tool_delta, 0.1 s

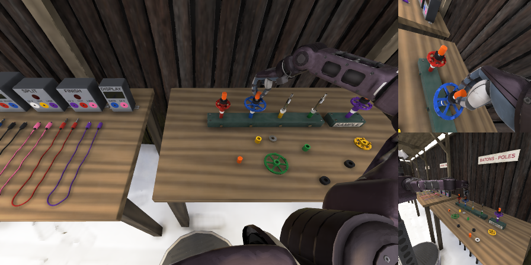R 226 388 492, 0 100 0, -58 0 82, 15, tips 12 25 105, 20 52 105, 5 54 105, -9 35 47, -18 36 43. Base. Camera 557, 0 79 62, 100 0 0

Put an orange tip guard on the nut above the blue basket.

R500500494500500500512t500495500i500507500m500506500r500499503l500498503 B500500500
